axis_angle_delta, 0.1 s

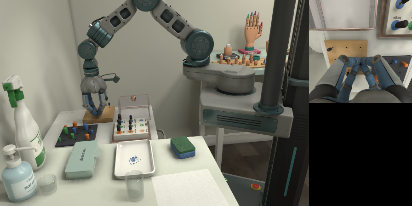R 596 184 51, 0 0 -100, 30 96 0, 7, tips 0 -12 158, 13 0 158, 0 13 158, -13 0 158. Base. Camera -20 951 485, 38 -84 -40, -92 -39 -4

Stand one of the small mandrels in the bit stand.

position: -0.1 0.0 1.8; gripper: 0.0; thumb: 0.0 0.6 0.0; index: -0.6 0.0 0.0; middle: 0.0 -0.6 0.0; ring: 0.6 0.0 0.0
base: 0.0 0.0 0.0
